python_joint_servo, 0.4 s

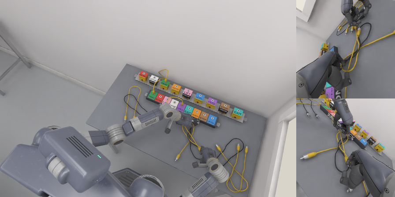R joints 89 26 -58 92 54 -84 -41, 416 -377 33, -5 13 -99, 94 34 0, 11, tips 17 29 106, 17 65 108, 6 43 74, -10 40 66, -22 39 60. L joints -35 54 -5 36 23 -55 -50, 559 -214 33, 20 4 -98, -21 98 0, 11, tips 18 -29 106, 17 -65 108, 7 -43 74, -10 -40 66, -22 -39 59. Torso joints 642. Base. Camera 49 -261 1236, 42 24 -87, 45 -89 -3
right.servo_j([1.551, 0.459, -1.020, 1.614, 0.944, -1.465, -0.718])
right.gripper.move(0.011)
right.move_thumb(0.017, 0.029, 0.106)
right.move_index(0.017, 0.065, 0.108)
right.move_middle(0.006, 0.043, 0.074)
right.move_ring(-0.010, 0.040, 0.066)
right.move_little(-0.022, 0.039, 0.060)
left.servo_j([-0.609, 0.944, -0.095, 0.630, 0.398, -0.964, -0.869])
left.gripper.move(0.011)
left.move_thumb(0.018, -0.029, 0.106)
left.move_index(0.017, -0.065, 0.108)
left.move_middle(0.007, -0.043, 0.074)
left.move_ring(-0.010, -0.040, 0.066)
left.move_little(-0.022, -0.039, 0.059)
torso.move(0.642)
base.move(0.000, 0.000, 0.000)

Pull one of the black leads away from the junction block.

right.servo_j([1.616, 0.332, -1.058, 1.609, 0.870, -1.427, -0.811])
right.move_thumb(0.017, 0.028, 0.106)
right.move_middle(0.006, 0.044, 0.074)
right.move_little(-0.021, 0.039, 0.060)
left.servo_j([-0.601, 1.026, -0.070, 0.368, 0.457, -0.812, -0.995])
left.move_thumb(0.017, -0.029, 0.106)
left.move_index(0.018, -0.066, 0.108)
left.move_middle(0.007, -0.044, 0.075)
